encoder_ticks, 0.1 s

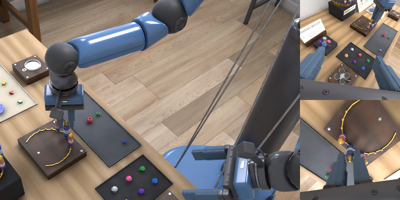R joints -5 35 58 0 -93 119, 632 -164 87, 0 0 -100, 92 -40 0, 17. L joints 22 -6 120 53 -87 121, 492 190 222, 57 -63 -53, -74 -67 0, 94. Torso joints 747. Base. Camera 858 444 861, -44 -54 -72, -84 53 12
1987,2442,2712,2048,988,3401,17,2299,1985,3409,2652,1059,3427,94,747,0,0,2048

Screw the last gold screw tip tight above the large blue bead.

1987,2442,2710,2047,990,3088,17,2298,1985,3409,2652,1059,3427,94,747,0,0,2048
